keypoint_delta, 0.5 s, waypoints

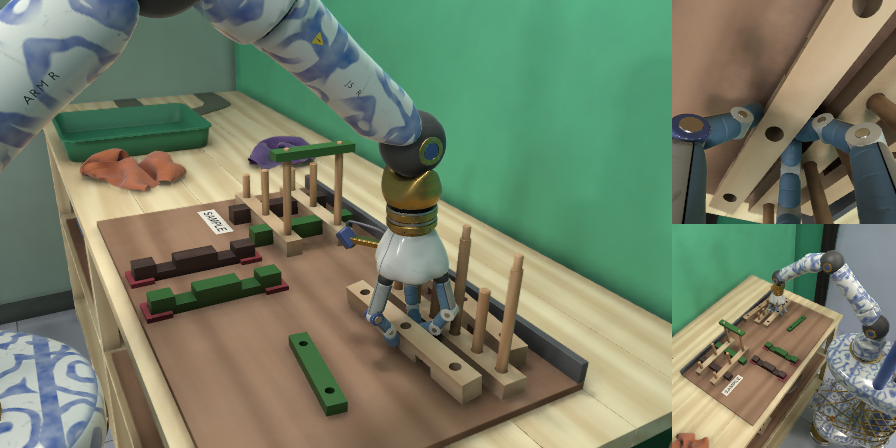R 106 436 666, 7 100 4, 86 -8 50, 21, tips 0 -26 146, 8 12 140, -8 12 140. Base. Camera 472, 1 40 92, 100 -2 0

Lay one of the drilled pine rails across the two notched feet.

R452460522509498505484502490t500532482i490477488m510477488 B500500500
